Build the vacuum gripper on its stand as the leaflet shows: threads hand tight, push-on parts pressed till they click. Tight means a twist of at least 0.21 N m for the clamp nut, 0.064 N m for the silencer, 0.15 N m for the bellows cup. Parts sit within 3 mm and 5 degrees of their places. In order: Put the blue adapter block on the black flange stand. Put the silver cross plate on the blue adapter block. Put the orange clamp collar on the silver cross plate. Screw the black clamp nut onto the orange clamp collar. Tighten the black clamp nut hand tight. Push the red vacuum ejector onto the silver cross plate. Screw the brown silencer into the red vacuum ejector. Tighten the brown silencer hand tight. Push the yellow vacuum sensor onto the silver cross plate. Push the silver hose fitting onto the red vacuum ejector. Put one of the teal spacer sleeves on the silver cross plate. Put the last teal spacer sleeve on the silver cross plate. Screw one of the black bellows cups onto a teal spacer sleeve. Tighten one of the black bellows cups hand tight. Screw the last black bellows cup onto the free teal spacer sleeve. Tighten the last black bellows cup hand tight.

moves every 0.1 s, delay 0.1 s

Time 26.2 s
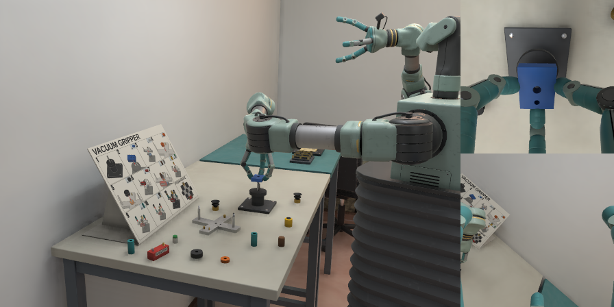C513 R596489641400507506505488599142t500418647i571541647m429541647e679540672 L524602610500600498402500481035t500528646i525486646m483490645e523552541

L500509498
L500514498
L500516498
L500516498
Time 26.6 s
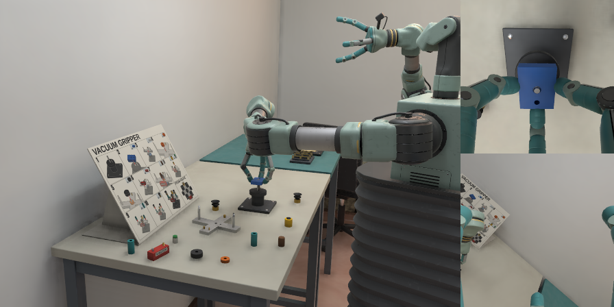C513 R596489641400507506505488599142t500418647i571541647m429541647e679540672 L524605610500600498402500481035t500528646i525486646m483490645e523554540

L500515498m503503499
L500512498
L500509499
hold
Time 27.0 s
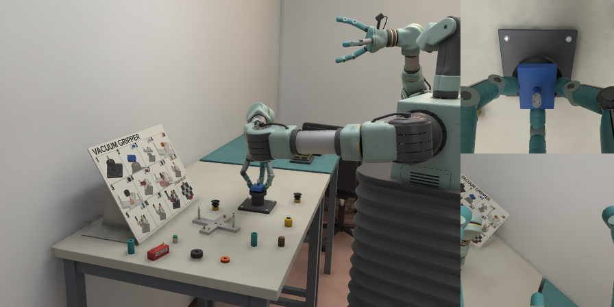C513 R596489641400507506505488599142t500418647i571541647m429541647e679540672 L524611610500600498402500481035t500528646i525486646m483491646e523558540

hold
hold
Lt500494498
Lt500502501i499503500m495498502
Lt500518505i514493505m477487506
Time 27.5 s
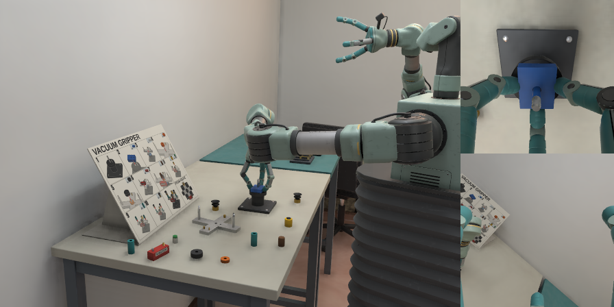C513 R596489641400507506505488599142t500418647i571541647m429541647e679540672 L524611610500600498402500481035t500528646i526486646m483490646e523558540

L500500498t500538505i532481504m465479505
Lt500545501i535479502m455473499
Lt500534496i536478497m467480496
Lt500518496i520488496m479488495
